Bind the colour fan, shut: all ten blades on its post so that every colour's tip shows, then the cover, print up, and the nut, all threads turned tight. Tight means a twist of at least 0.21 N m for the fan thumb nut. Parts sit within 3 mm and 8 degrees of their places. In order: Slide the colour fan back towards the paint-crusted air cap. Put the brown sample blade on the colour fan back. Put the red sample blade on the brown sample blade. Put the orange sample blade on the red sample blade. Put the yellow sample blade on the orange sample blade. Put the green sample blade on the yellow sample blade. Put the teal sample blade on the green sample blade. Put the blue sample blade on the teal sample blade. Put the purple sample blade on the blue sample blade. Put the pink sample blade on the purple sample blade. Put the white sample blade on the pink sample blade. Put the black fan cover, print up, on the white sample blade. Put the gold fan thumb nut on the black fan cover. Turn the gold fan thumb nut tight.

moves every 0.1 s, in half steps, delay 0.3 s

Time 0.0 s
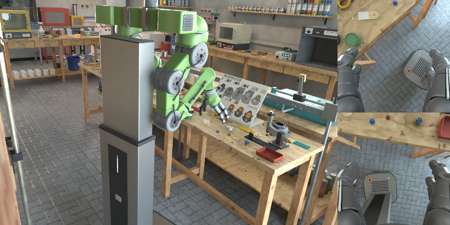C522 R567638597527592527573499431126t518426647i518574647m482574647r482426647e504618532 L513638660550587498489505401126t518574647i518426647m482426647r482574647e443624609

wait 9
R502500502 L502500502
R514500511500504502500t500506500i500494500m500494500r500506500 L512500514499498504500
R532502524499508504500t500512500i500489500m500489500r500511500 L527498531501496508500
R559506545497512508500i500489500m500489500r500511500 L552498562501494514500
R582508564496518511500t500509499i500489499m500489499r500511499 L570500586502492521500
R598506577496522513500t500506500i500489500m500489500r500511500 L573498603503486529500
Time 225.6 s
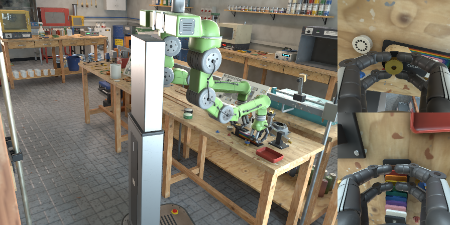C522 R641684618511599509418514444003t518490630i518509630m482510631r482491630e569622570 L617678650500600500571500430005t519511629i518490629m482492628r482507628e541601645

L498496500500622498500m500505499
L498498500500622500500i500504499m500504499r500497499
L498500498500622500500t500498500i500503499m500502500r500498499
L500500498500622500500t500499500i500501499m500501500r500499500
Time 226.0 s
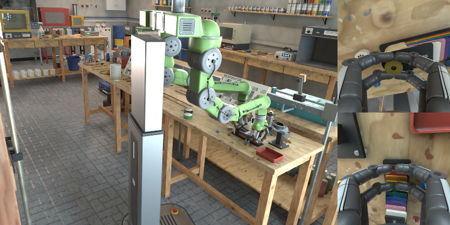C522 R641684618511599509418514444003t518490630i518509630m482510631r482491630e569622570 L617677650500600500511500401000t519508628i518493629m482493628r482506629e541603645

L498500498500622500500i500501500m500500501r500501500
L498498500500622500500t500501500i500499500m500499500
Rm500504503 L498500500500622500500t500501501m500498501
L500500500500622500500t500502501r500501501
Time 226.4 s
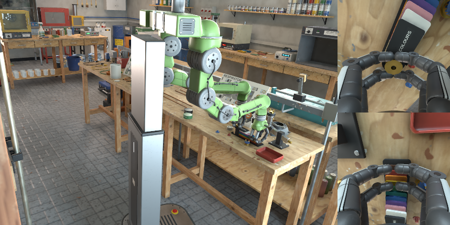C522 R641684618511599509418514444003t518490630i518509630m482510631r482491630e569622570 L617677650500600500429500429000t519507629i518493629m482494629r482506629e540606645

L500500500500622500500t500501501i500501501m500499501r500498501
Rm500503502 L500500500500622500500
L498500498500622500500i500500501
L498500498500622500500
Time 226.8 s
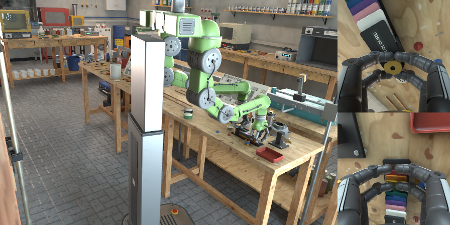C522 R640684618511599509418514444003t518490630i518509630m482510631r482491630e569622570 L617677650500600500401500511000t519509630i518492629m482493629r482509630e540609645

L498502498500622500500
Rm500503503 L498502498500622500500
L498502498500622500500
L498502498500622500500
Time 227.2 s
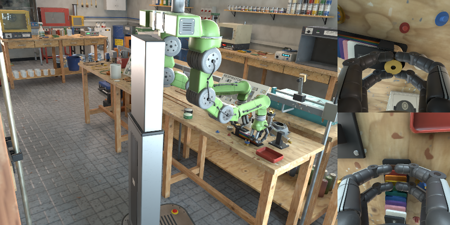C522 R640684618511599509418514444003t518490630i518509630m482510631r482491630e569622570 L617677650500600499447501585001t519509631i518492631m482493630r482508631e540612645

L498502498500622500500
L498502498500624498500
L496500497500624498500
L496502497502622500500
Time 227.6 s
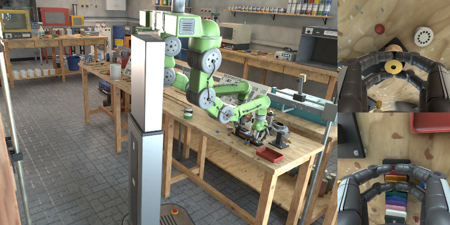C522 R640684618511599509418514444003t518490630i518509630m482510631r482491630e569622570 L617677650500600499532501595002t519510631i518491631m482493630r482508631e540614645

Rm500502503 L498502498502622500500
L498502500500622500500
L498500500500614500500
L498500500500574500500
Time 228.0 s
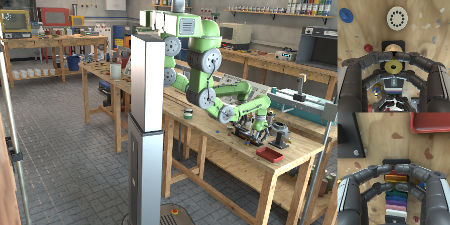C522 R640684618511599509418514444003t518490630i518509630m482510631r482491630e569622570 L617677650500600500594500533002t519509631i518491631m482493630r482508631e540617645

hold
hold
Rm500503503
Lr500498499
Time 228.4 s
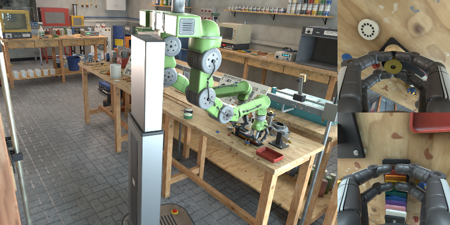C522 R640684618511599509418514444003t518490630i518509630m482509631r482491630e569622570 L617677650500600500595500469003t519509631i518490631m482493630r482508631e540618645

Li500501500r500499500
Lt500501500i500499500r500501500
Lt500502500m500498500r500502500
Lt500503500i500498500m500497500r500502500
Lt500503500i500497500m500496500r500503500
Lt500506500i500494500m500491501r500507500
Lt500508500i500491499m500486501r500509499
Lt500506500m500486501
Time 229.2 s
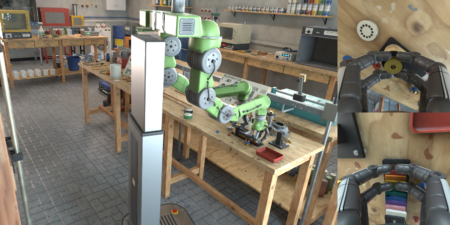C522 R640684618511599509418514444003t518490630i518509630m482509631r482491630e569622570 L617677650500600500595500469008t519512631i518488631m482493629r482510631e540618645

Li500497500m500493501
Lm500499500
Rm500504503 Lm500502500
L498498500500494500500t500499500i500501500
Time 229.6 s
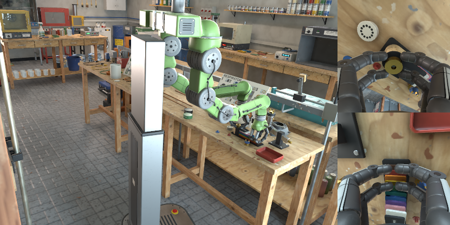C522 R640684618511599509418514444003t518490630i518509630m482509631r482491630e569622570 L617677650500600500595500469023t519519631i518480630m482480630r482518630e540618645

L498496500500456500500
L498492500500416500500m500501500
L498494500500396500500
L500496500500392500500
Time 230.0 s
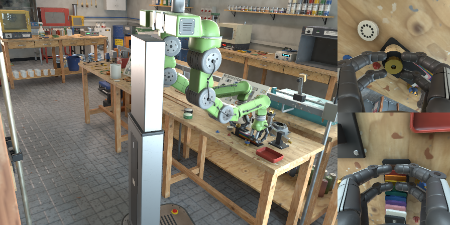C522 R640684618511599509418514444003t518490630i518509630m482510631r482491630e569622570 L617677650500600500598500481022t519519631i518481631m482480630r482519630e540618645

L498500500500392500500
L498498500500392500500
L498498500500392500500
L500500500500392500500
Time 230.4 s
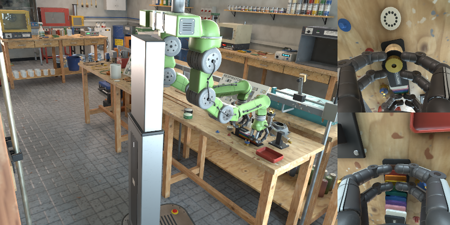C522 R640684618511599509418514444003t518490630i518509630m482510631r482491630e569622570 L617676650500600500583500556022t519519631i518481631m482481630r482519630e540615645

L498500500500392500500
L500498498500392500500
L500498500500392500500
L498500500500392500500
